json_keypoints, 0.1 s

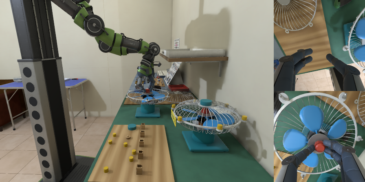R 580 44 159, 10 9 -99, 75 64 13, 21, tips 0 -19 145, 12 19 146, -12 18 147. L 558 267 172, 0 -1 -100, -18 -98 1, 36, tips 0 27 146, 12 -26 146, -12 -26 147. Base. Camera 764 -911 407, -24 94 -25, 97 24 -3
{"right": {"points": [567.4, 33.3, 278.3, 564.7, 30.5, 156.6, 595.2, 56.6, 162.1], "thumb": [0.0, -19.2, 144.7], "index": [11.5, 18.6, 146.4], "middle": [-11.5, 18.3, 147.0]}, "left": {"points": [558.2, 267.6, 292.4, 552.7, 239.6, 172.5, 562.5, 294.4, 172.2], "thumb": [0.0, 26.9, 145.8], "index": [11.5, -26.1, 146.3], "middle": [-11.5, -25.5, 146.7]}, "base": [0.0, 0.0, 0.000]}

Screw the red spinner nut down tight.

{"right": {"points": [567.3, 32.6, 278.8, 570.0, 35.0, 158.1, 589.8, 52.9, 161.9], "thumb": [0.0, -20.2, 144.7], "index": [11.5, 18.6, 145.4], "middle": [-11.5, 17.3, 147.0]}, "left": {"points": [557.9, 267.5, 292.4, 552.6, 239.8, 172.5, 562.3, 294.3, 172.3], "thumb": [0.0, 27.4, 145.7], "index": [11.5, -25.4, 146.4], "middle": [-11.5, -25.0, 146.5]}, "base": [-0.1, 0.0, 0.000]}
